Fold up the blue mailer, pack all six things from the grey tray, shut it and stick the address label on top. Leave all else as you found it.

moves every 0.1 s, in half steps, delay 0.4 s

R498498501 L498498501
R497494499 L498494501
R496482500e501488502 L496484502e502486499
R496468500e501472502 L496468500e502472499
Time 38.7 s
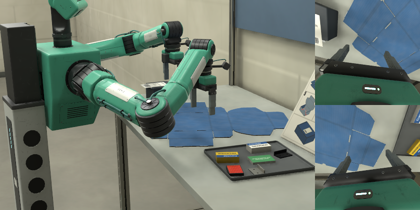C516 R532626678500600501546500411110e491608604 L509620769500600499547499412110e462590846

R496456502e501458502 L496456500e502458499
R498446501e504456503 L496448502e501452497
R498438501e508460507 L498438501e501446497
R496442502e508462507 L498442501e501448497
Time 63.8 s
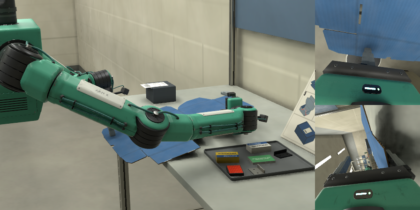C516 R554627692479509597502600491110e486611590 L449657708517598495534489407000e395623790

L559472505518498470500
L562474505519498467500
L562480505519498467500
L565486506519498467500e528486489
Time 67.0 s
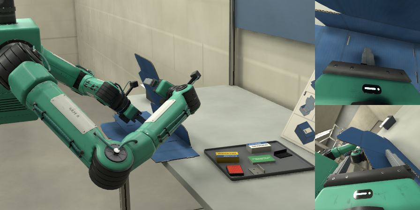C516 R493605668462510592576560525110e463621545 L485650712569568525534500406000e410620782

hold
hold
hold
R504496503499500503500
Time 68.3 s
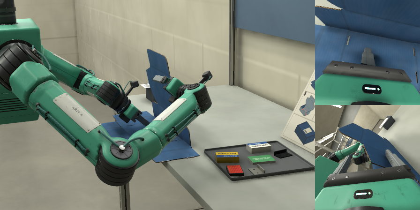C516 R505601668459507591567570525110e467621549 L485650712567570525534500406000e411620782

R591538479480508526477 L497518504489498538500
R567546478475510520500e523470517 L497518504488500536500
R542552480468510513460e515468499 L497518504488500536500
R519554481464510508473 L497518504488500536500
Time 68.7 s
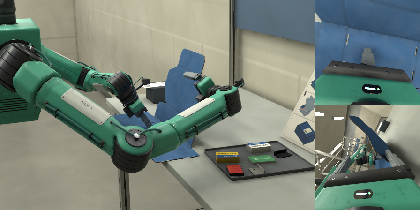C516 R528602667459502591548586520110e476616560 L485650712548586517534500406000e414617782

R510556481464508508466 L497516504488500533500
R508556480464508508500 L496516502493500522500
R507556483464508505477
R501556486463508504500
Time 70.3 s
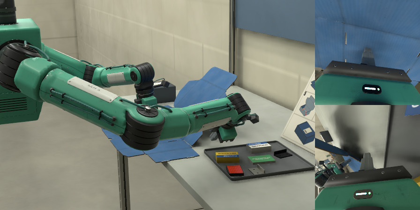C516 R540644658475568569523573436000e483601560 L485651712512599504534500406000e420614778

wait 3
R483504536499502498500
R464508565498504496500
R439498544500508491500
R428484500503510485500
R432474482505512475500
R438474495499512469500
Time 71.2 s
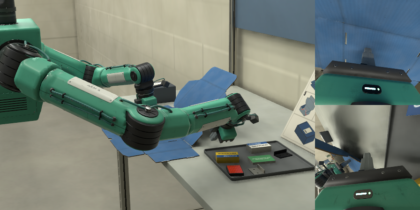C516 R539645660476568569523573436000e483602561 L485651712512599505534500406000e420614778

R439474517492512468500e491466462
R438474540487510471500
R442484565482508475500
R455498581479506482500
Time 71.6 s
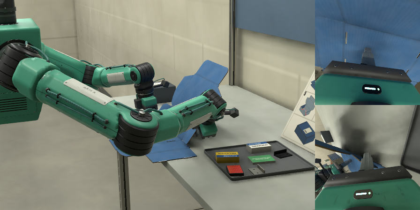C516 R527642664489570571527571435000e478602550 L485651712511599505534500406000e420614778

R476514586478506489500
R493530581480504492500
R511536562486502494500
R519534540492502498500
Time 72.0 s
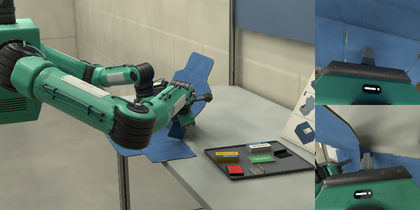C516 R515637670510576565535558427000e479596548 L485651712512599505534501406000e420614778

R514520518496502500500
hold
hold
R500500500
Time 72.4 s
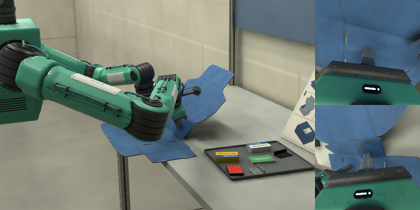C516 R513643686517583553537545418000e487598566 L485651712511599504534500406000e420614778

hold
R498496496
R489476476
R482458453503498501500e491474450
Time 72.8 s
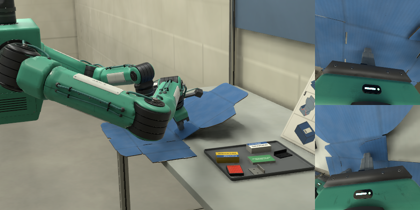C516 R515645688517584551536543417000e487599569 L485651712511599504534500406000e420614778

R487456432501498502500
R498468424496500502500
R500492423488500504500
R492508430485500506500
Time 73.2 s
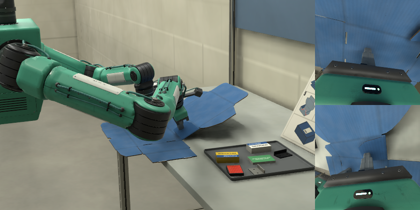C516 R514643686518584551536543417000e487598567 L485651712511599504534500406000e420614778

R457512448484500504500
R417508467486500503500e491490480
R396504479485500501500
R396504479485500501500
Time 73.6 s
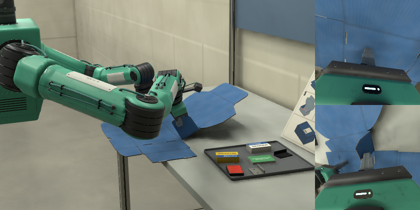C516 R512637671516585549536542416000e483593554 L485651712511599505534500406000e420614778

R397504480485502501500
R394506484485502501500
R393508496485500501500e516510534
R396510508485500501500e526514557
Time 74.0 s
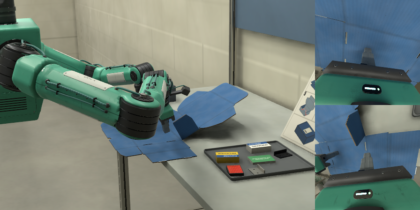C516 R498639662514591540535533412000e481591548 L485651712511599505534500406000e420614778

R398514525485500501500e532524585
R400516538486500503500e532532606
R405516542486500503500e527534617
R410516539486502503500e519534619
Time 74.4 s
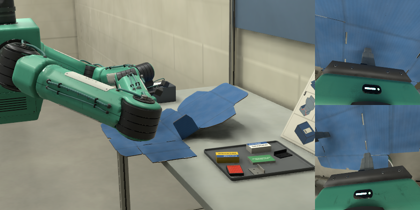C516 R476641658514594530534524409000e482592551 L485651712511599505534500406000e420614778

R443510524
R478504510
hold
hold
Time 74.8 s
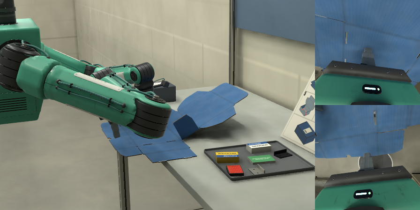C516 R455644665514597519533514407000e488598572 L485651712511599504534500406000e420614778

R500498500
hold
R498508501502500492500
R495526503508502480500 L499516503
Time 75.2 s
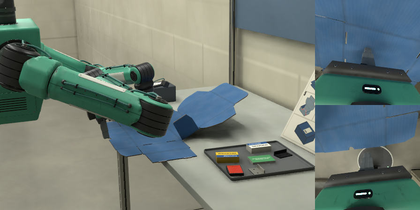C516 R448646668513598516532511406000e489602582 L485651712511599504534500406000e420614778

R492538506513504473500 L499518503
R495540507516504471500
R506546511514504475500
R520558516508502482500e488526502
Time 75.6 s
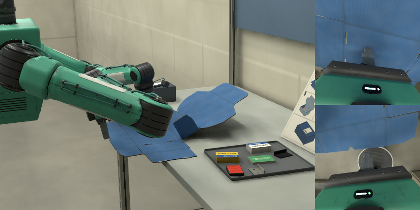C516 R448647668517597517533511406000e489602582 L485651712511599504534500406000e420614778

R527538517505502488500e496508500
R524490510502500495500e506486499
R516454505498500501500e513472500
R513444502497500504500e516466500
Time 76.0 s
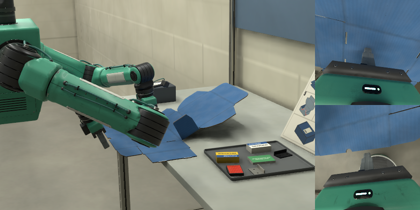C516 R448657670536590525533514406000e486610585 L485651712511599504534500406000e420614778

R516444505498500505500e517462498
R522444507498500505500
R529444507498500505500
R532448508499500507500
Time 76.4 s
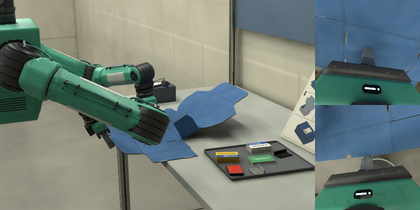C516 R452654672538589526533513406000e487608585 L486651712512599504534500406000e420614778

R539454509505498509500
R549460510514496513500
R558470512520494516500
R562484514526492520500e482486415
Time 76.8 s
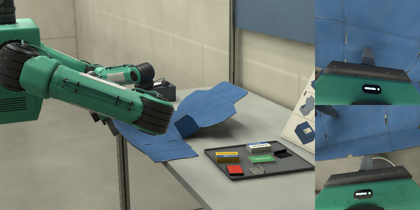C516 R457643673534591525532513406000e490601584 L486651712512599504534500406000e420614778

R563496516526494518500e480494424
R561508517520496516500e480508445
R551518516513496511500e484514470
R541522512507498505500e492510489 L494518501
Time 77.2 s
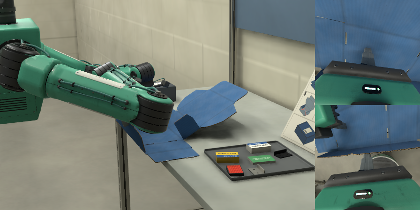C516 R467636675523591535533526410000e490596574 L486651712512599504534500406000e420614778

R527518508
R514508504
R491492496
R465474485
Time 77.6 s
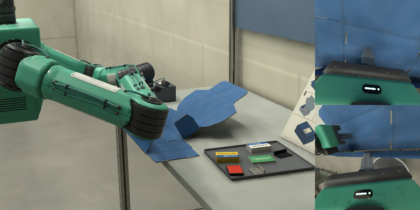C516 R478638679511587547533542415000e486596563 L486651712512599504534500406000e420614778

R443470469496500502500
R434482458495500503500
R436500453494500506500
R438514447493498508500e485498467
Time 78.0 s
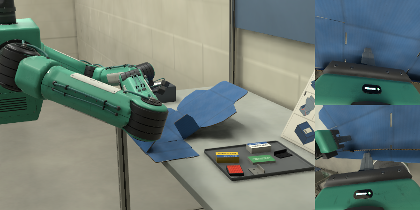C516 R478639679511587548533542416000e486597562 L486651712512599504534500406000e420614778

R451526442494498510500
R474536439496498509500
R493542436499498507500
R511542435501498506500
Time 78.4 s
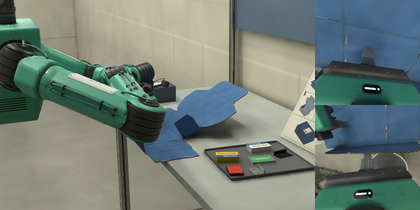C516 R465636670509589545532540414000e484596557 L486651712512599504534500406000e420614778

R530532441501498506500
R549510451501498506500
R566490471498498508500
R576478498494496514500
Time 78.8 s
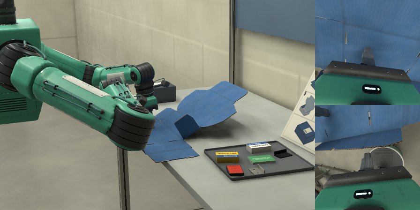C516 R461644656503590544531541414000e477596544 L486651712512599505534500406000e420614778

R571472530493496517500
R553470558496498514500e552490563
R527474576498498510500
R502482585503500505500
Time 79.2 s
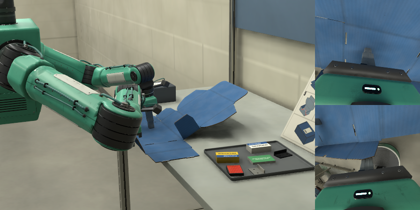C516 R472646648497590543529542414000e469591532 L486651712512599505534500406000e420614778

R478494582508500502500
R452510571510500502500
R441520550510500502500
R444520527508500502500
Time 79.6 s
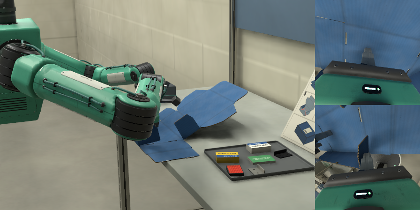C516 R482640660486590541527543414000e479589544 L486651712512599505534500406000e420614778

R463514511
R481506503503500501500
hold
hold
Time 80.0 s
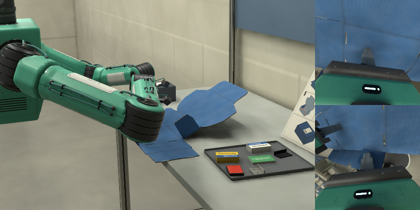C516 R473643673485587546526549417000e483595555 L486651712512599504534500406000e420614778

R498500501
hold
R515492494498496496500
R542478482496486488500
R556472470496476484500
R548480458493472483500
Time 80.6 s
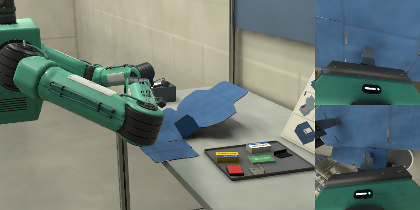C516 R469644673485586548526550418000e482598555 L486651712512599505534500406000e420614778

R533488455491470482500e500468482
R518490454491470482500e498468479
R509492454491470482500
R501492456489470483500
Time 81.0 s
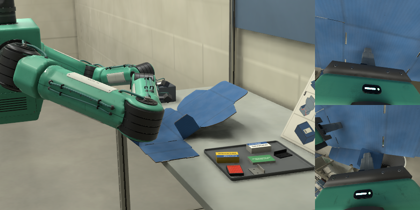C516 R476640670486588545537547420000e483593553 L486651712512599504534500406000e420614778

R505488468489468483514
R518480483490468485510
R529474498489468488516
R536468508490468490500
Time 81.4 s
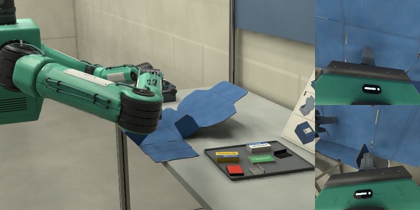C516 R482638660489592536559536428000e482587548 L486651712512599505534500406000e420614778

R538466511489468488510
R538466511489468488500
R539468513489466488511
R537470514489468488500
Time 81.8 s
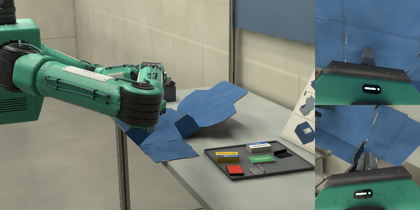C516 R485634655491596527578524442019e483583549 L486651712512599505534500406000e420614778

R537474519490468490523
R536480524490466494500
R535486531489466497525
R532490535489466497500
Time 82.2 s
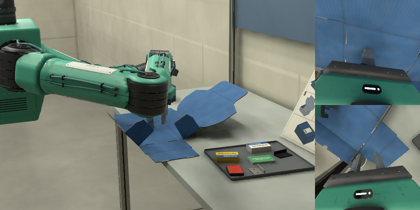C516 R493627657494598518591513462040e488578556 L486651712512599505534500406000e420614778

R532492535491466496526e517484557
R531494533491466496500e515480558
R525494525492474498500e510490544
R512496514496486497500e505500527
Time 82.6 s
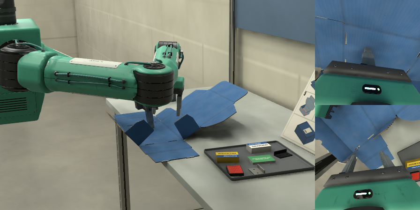C516 R501623662495599509599506485084e492574566 L486651712512599505534500406000e420614778

Re501500506
hold
hold
hold
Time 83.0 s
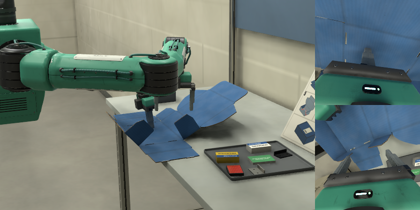C516 R508622669495600501600505508110e495571578 L486651712512599504534500406000e420614778

R505512504497488506500
R512522510495476512500
R514528513495470516500
R512528510496472514500
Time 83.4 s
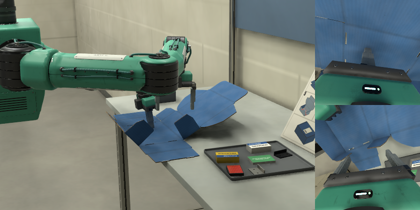C516 R508621669496600501599504510110e495571578 L486651712512599504534500406000e420614778

R506524506498482508500
R498518501
R484506495501498497500
R469496489502500492500
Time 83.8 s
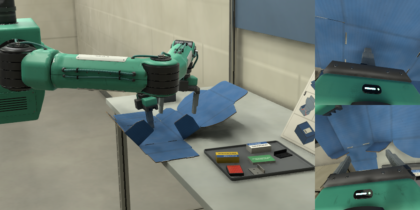C516 R511626671487599497596513526110e495573583 L486651712512599504534500406000e420614778

R462494489
R462496489503500496500
R465500489
R467500488e499494489
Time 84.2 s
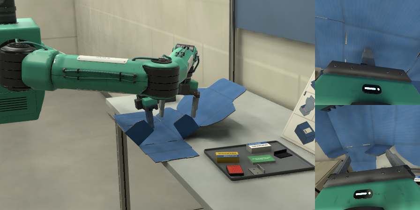C516 R510628671487599496594513532110e495575584 L486651712512599504534500406000e420614778

R465502489497502504500e499496489
R466504491497500506500
R468504490498500508500
R469506489 L494514501496500502500
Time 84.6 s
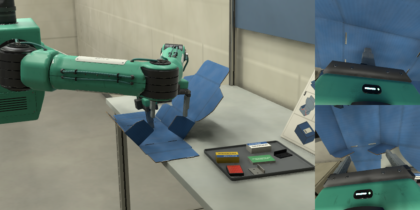C516 R502628669491600497594510532110e495575579 L486651712512599504534500406000e420614778

R478508493499500498500 L494488501488502502500
R489510497502500492497 L492464506478502501500
R498508501504500491500 L486458537470502498500
R504510503503500494488 L476472570467504497500
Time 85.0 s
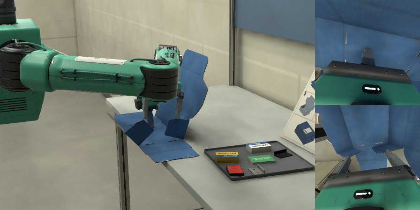C516 R496628666488599496594513532110e494575577 L486651712512599504534500406000e420614778

R507512505502500495500 L472486588467504497500
R509512504502500495485 L472486588469504496500e404488563
R507516501501500493500 L472486588469502496500e404482558
R507514501502500490485 L476486586469502496500
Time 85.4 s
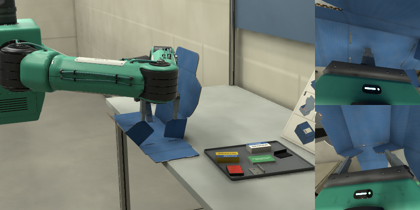C516 R494629666492600498594508532097e494575575 L484646717512598487533484407000e414614784

R507518501503500489500 L492492582470502491500
R507516501506500486489 L508496575472500486500
R504520500508500480500 L526502565478498480500
R504518500508500480492 L540504553481496474500
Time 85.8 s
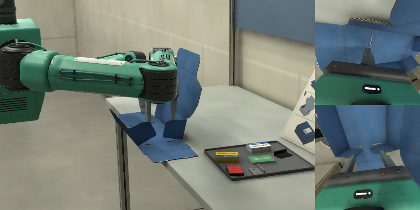C516 R496631667497600499595503532068e494576575 L478643736515592464530462413000e393612798

R501518497505500488500 L549506544484494470500
L553506535484492470500
L560508511479496477500
R499512498498500501500 L560506486474500485500
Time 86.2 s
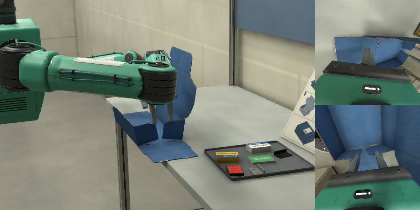C516 R498633667509600503594490532041e493576574 L481642752525582448523443422000e379611803

L540504481482500492500
hold
L499498498
hold
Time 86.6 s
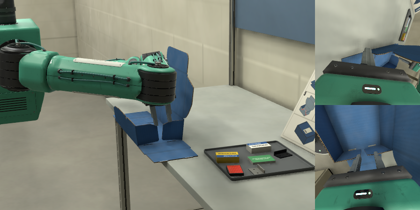C516 R498633668513599505594486532040e493577572 L492644757541567438514428432000e377616800

hold
hold
L502500499
hold
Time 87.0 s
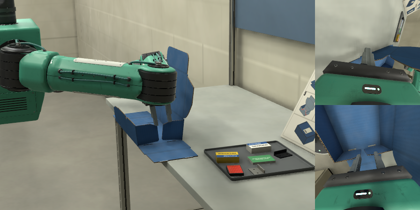C516 R498633668514599505594486532040e493577573 L496644756543562434512424436000e380620798

L501500497
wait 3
L495500469494504501500
L487500441492506502500
L467496443499500498500
L448490458513494495500
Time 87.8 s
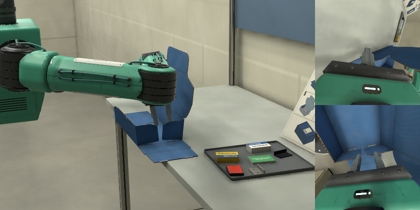C516 R498633668514599505594486532040e493577573 L496644756543562435512424436000e380620797

L447488460524492494500
L459486456530490493500
L473488446532490496500
L483488439535492502500
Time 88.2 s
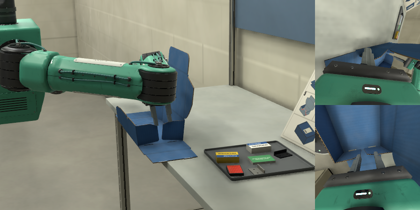C516 R498633668514599505594486532040e493577573 L491644747543561433511423437000e378621797

L500490436534494504500
L515494435534492504500
L535500438534492504500
L549502447531492504500
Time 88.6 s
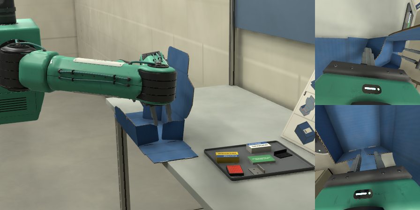C516 R498633668514599505594486532040e493577573 L484642737549573452514439422000e373617801

L553502463524494503500
L546502480517498502500
L526502493508500502500
L508500498
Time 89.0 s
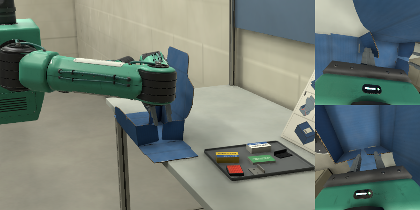C516 R498633668514599505594486532040e493577573 L488641724548584474521460411000e389620795

hold
L495498503
L466496513498500505500e481488519
L438494529496502514500
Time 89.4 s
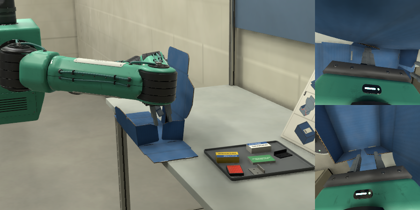C516 R498633668514599505594486532040e493577573 L496642721547587484523470407000e403620787

L435492553493504522500
L448494569492504527500
L453498573494504526500
L446500569496504522500
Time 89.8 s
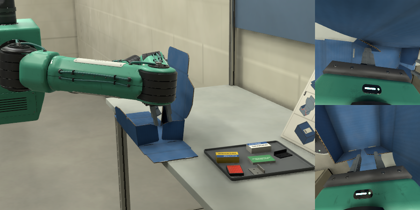C516 R498633668514599505594486532040e493577573 L492642722545588483524470408000e401619789

L425500556498502517500
L405500539499502514500
L391502529500502513500
L391502522500502513500
